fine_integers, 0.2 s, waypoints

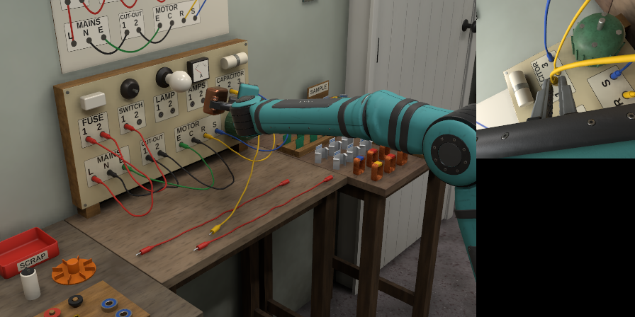R 850 -556 215, 43 -89 -14, 14 22 -97, 10. Base. Camera 294 852 723, 34 -84 -41, -93 -37 -3
85044,-55632,21456,-2429,20738,-17170,1016,0,0,0

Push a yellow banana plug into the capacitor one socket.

88892,-57508,20775,-3920,20194,-17533,16,-2,1,0
